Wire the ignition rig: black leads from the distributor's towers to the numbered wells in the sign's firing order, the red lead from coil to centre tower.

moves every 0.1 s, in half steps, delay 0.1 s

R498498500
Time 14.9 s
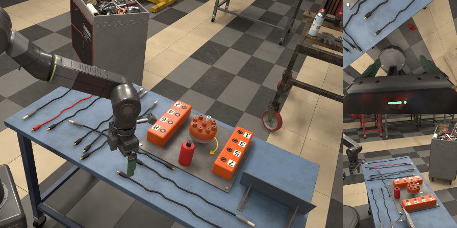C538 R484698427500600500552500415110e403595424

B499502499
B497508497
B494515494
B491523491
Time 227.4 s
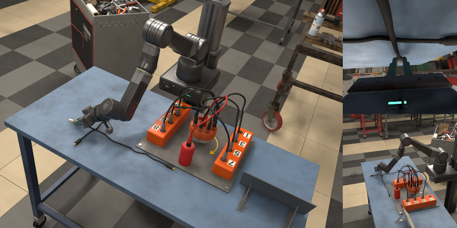C538 R425752533431566530460500408015e504648562

R504400516486522500500
R509398527476538501500
R515406536470550502500
R520412546468556500500
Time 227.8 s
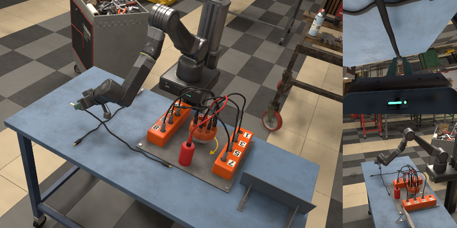C538 R426731537437570535442487420015e509635569

R523418552468558498500
R527420553469560498500
R531424553471560497500
R529428555471560497500
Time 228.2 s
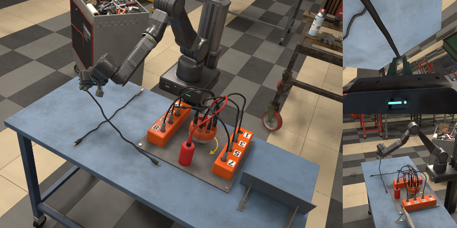C538 R431713548455580540414473457015e513622579

R527428557472562499500
R525430559472564499500
R525432559472564501500
R525434559474562503500
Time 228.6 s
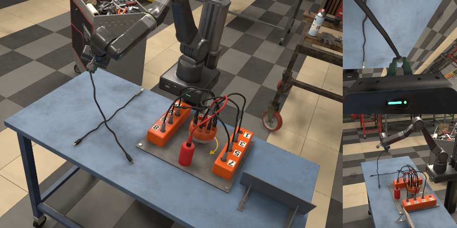C538 R437698560474589538405469508015e516612592

R527434559476562503500
R527434559478564501500
R527434559478564501500
R531436559478564501500
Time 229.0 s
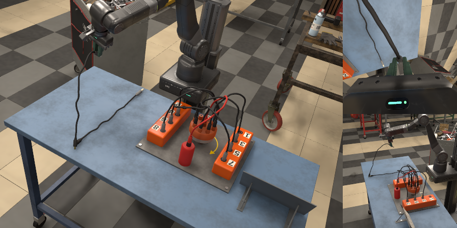C538 R442684573490595530421474556015e520604605

R537436556480564500500
R545438551482564502500
R552440542482564502500
R566442530482564502500
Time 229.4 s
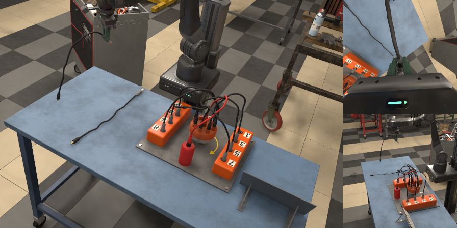C538 R450671585500598517459484590015e528597618

R581450516482562502500
R597464498484556504500
R605480483487548508500
R609500470489534509500
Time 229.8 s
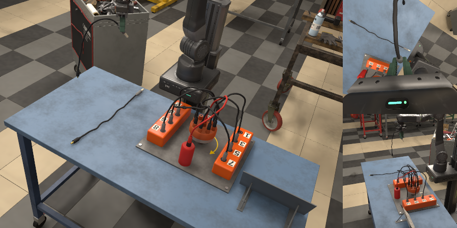C538 R469661587502600504502496600015e543591631

R606518465489522511500
R602530463491512511500
R601538465491506511500
R599544470492502513500
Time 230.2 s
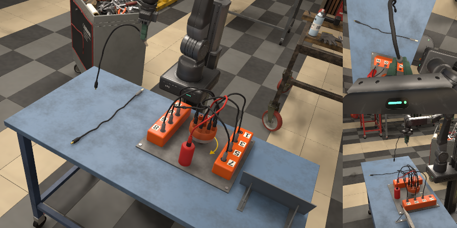C538 R492666580493600497517504598015e558590645

R600548476492498513500
R596552478494494513500
R592556481496492513500
R590560481498488514500
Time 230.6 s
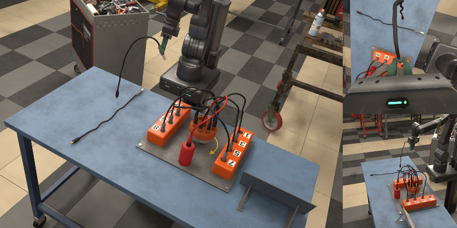C538 R514677575483598492515511598015e561591658

R586560481502484518500
R578564478505480526500
R573570475508478529500
R568576476506474533500
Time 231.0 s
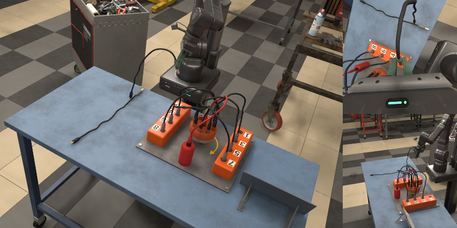C538 R532691571468594491501510599015e555591658

R564580476504472536500
R558586479502470536500
R550590480502468534500
R532590482501470526500
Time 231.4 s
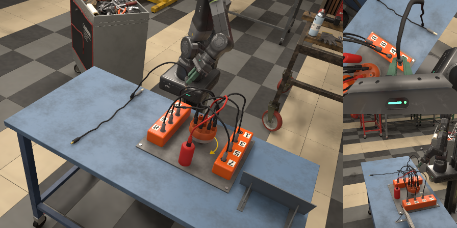C538 R545709566446583484479505598015e560590636

R512586486500478516500
R497572494501486506500
R490552499502492500500
R492528501
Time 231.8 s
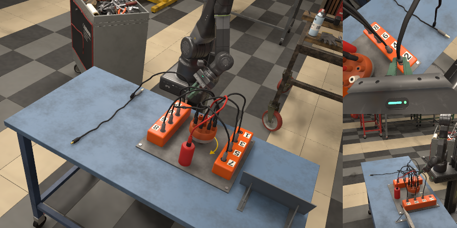C538 R548725564441577477465502594015e573596612

hold
hold
hold
hold
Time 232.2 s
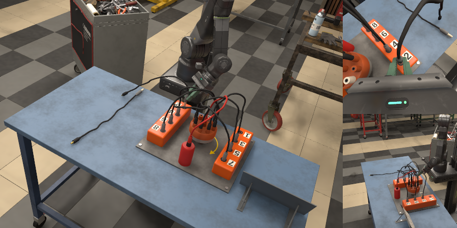C538 R547728564441578477465502594015e574597608

hold
R496500500
hold
hold
hold
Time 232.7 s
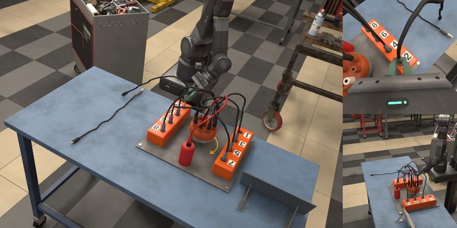C538 R547728564441578477465502594015e574597608

R500504502502500500500
R500510502
R500514500
R498514500
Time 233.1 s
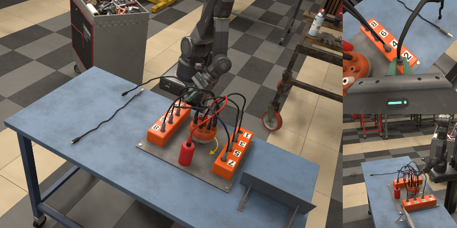C538 R547729564442578477465501594015e574598606

R498514500
R500514502
R500510502
hold
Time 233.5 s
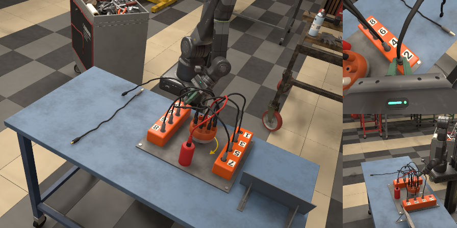C538 R547732564441578477465501594015e576600602

hold
R498508500
R498518500
R498524502
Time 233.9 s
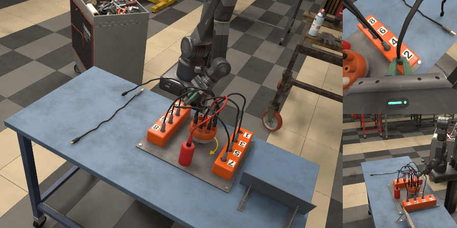C538 R547733564441578477465501594015e576600600

R498522502
R498522502
R498524500
R498520500
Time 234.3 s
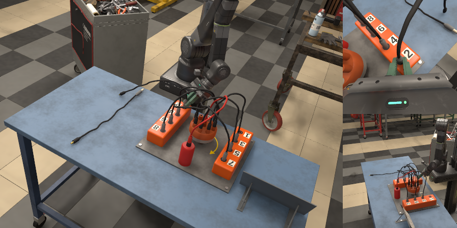C538 R547737564441577476465501593015e578603595

R500522500
hold
hold
R500512500
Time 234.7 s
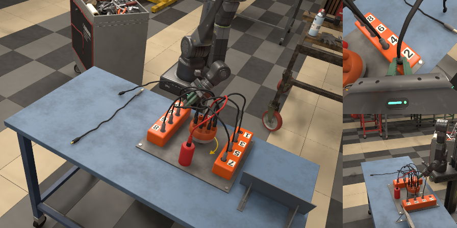C538 R547737564440576476465501594015e579604594

R500504502503500494510
hold
R500502502
hold
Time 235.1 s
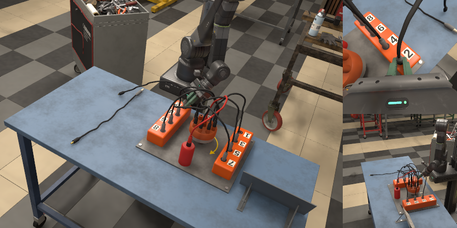C538 R547737564441577477465501594015e578603595

hold
hold
hold
hold
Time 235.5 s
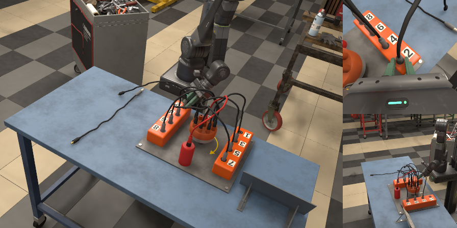C538 R547737564442578477465501594025e577603595

R510482503498500502500
R525460505
R538442513500498500500
R543432523506494499510
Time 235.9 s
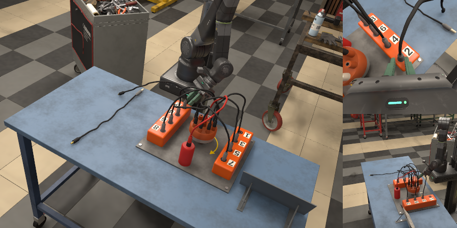C538 R551732565441577477464501593025e579601601

R536430528518484498500
R520434530528472497518
R497446529536466496500
R479458527537462493517
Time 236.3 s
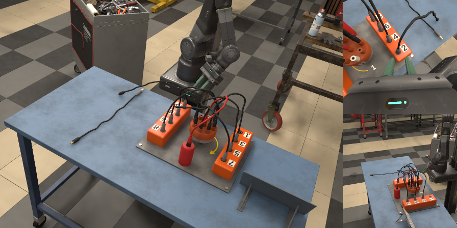C538 R557717571446582480450488586039e571592624

R465466525537460491500
R452472522535460494500
R444480519535460494500
R439484516533460494500
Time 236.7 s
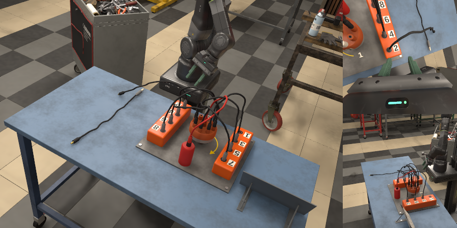C538 R549710576456589489427471562045e558590640

R433488514532460494500
R429494515530458494500
R425496515529458492500
R422498518527460493500
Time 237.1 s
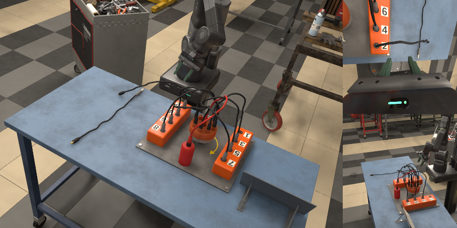C538 R534708579464593498411466528045e556590646

R422502518527458493500
R424504518527456493500
R425508513525454491500
R425512511525450489500
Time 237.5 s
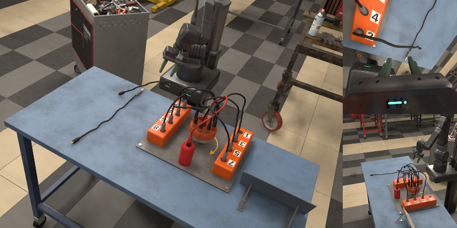C538 R517708583470595506405470492045e557590644

R425520509525448489500
R424526507525448487500
R424532505524448485500
R424538505524446485500
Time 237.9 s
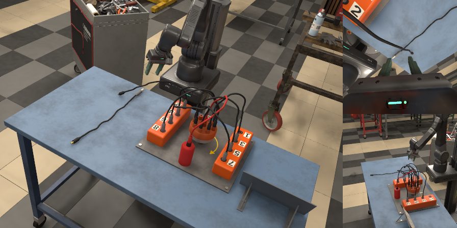C538 R501712585477596513413485452045e553591632

R425546509522446483500
R425552513520446481500
R424560520518448480500
R429566525516452480500
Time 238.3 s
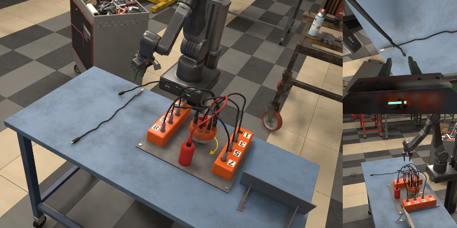C538 R484723587484597520439506421045e540595616

R439570528512458482500
R451570528508466487500
R469560524505478491500
R484546518501488496500
